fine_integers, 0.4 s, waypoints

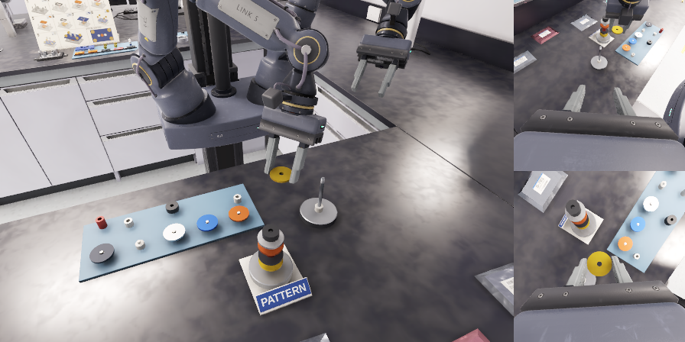R 538 -44 147, 21 -30 -93, -81 -58 1, 45. L 416 236 219, 43 -61 -67, -82 -57 0, 53. Base. Camera 961 -252 528, -73 27 -63, 37 93 -3
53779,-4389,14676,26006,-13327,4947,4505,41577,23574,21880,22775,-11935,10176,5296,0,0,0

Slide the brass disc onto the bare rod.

55132,4592,12901,26130,-13097,4974,3596,41570,23624,21873,22778,-11934,10173,5296,-11,-10,2
